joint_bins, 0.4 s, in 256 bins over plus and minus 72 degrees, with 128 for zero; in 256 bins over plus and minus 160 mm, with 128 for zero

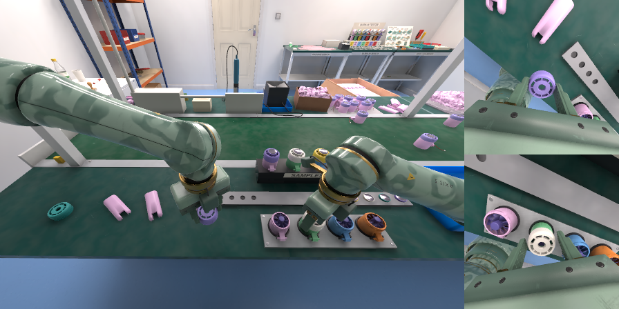R joints 79 54 -64 132 -146 128 173, 421 -215 57, 0 0 -100, 57 -82 -1, 60. L joints 131 22 -113 121 126 -79 147, 422 62 92, -1 -1 -100, 54 -84 0, 50. Torso joints 169. Base. Head 0 42. Camera 231 0 456, 74 0 -67, 0 -100 0

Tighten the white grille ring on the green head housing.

133 128 130 128 131 133 127 140 128 128 128 128 128 128 128 102 128 128 128 128 128 128
